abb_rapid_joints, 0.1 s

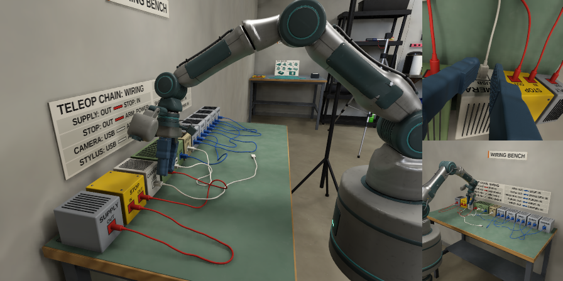R joints -20 45 76 21 57 -3, 636 304 905, -5 30 -95, -21 93 31, 22. Torso joints 117. Base. Camera 186 812 1239, 46 -82 -34, -87 -49 0
MoveAbsJ [-20.2,44.7,76.3,21.1,57.0,-3.5], vmax, fine, tool0;
g_MoveTo 21.5;
Set_torso [117.0];
Set_base [0.0,0.0,0.0];

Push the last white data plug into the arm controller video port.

MoveAbsJ [-16.6,37.7,87.3,22.0,51.9,0.0], vmax, fine, tool0;
g_MoveTo 25.6;
Set_base [-0.1,0.0,0.0];
